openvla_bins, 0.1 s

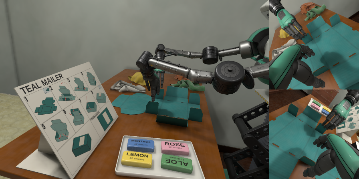R 166 -38 1155, 8 96 28, -23 29 -93, 83, tips 15 -3 125, 21 94 126, 4 95 125, -13 96 122, -28 96 106. L 104 29 948, 8 96 28, -30 30 -91, 85, tips 15 4 124, 20 -93 125, 4 -98 125, -12 -97 121, -28 -97 106. Base. Camera 434, 5 -95 -32

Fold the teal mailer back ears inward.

128 132 129 128 128 128 173 128 131 128 128 124 128 128 124 128 128 124 128 128 124 129 128 133 130 128 128 128 171 128 125 128 128 131 128 128 132 128 128 131 128 128 131 128 128 128 128
